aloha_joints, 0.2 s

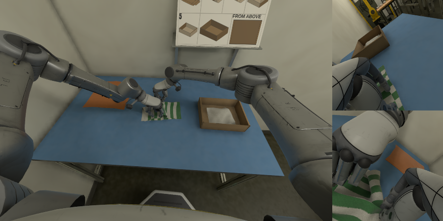R joints 80 21 -84 67 112 -44 -42, 687 95 847, 0 2 -100, -1 100 2, 0, tips 16 37 134, 21 50 134, 5 48 134, -11 52 131. L joints 86 53 -123 97 -13 17 84, 569 105 838, 0 -4 -100, -10 99 -4, 13, tips 15 -30 133, 17 -73 134, 7 -47 79, -11 -44 70. Torso joints 719. Base. Head 5 50. Camera 134 8 1413, 64 5 -77, 9 -100 0
[1.501, 0.924, -2.139, 1.700, -0.222, 0.293, 1.468, 0.13, 0.015, -0.030, 0.133, 0.017, -0.073, 0.134, 0.007, -0.047, 0.079, -0.011, -0.044, 0.070, 1.399, 0.374, -1.469, 1.176, 1.958, -0.769, -0.739, 0.00, 0.016, 0.037, 0.134, 0.021, 0.050, 0.134, 0.005, 0.048, 0.134, -0.011, 0.052, 0.131, 0.719, 0.000, 0.000, 0.000, 0.086, 0.871]

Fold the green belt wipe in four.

[1.406, 0.979, -2.040, 1.683, -0.205, 0.343, 1.386, 0.24, 0.014, -0.022, 0.134, 0.016, -0.079, 0.135, 0.006, -0.047, 0.080, -0.011, -0.044, 0.071, 1.398, 0.374, -1.469, 1.175, 1.958, -0.769, -0.739, 0.00, 0.018, 0.058, 0.126, 0.021, 0.039, 0.130, 0.005, 0.044, 0.132, -0.011, 0.052, 0.131, 0.719, 0.000, 0.000, 0.000, 0.087, 0.871]
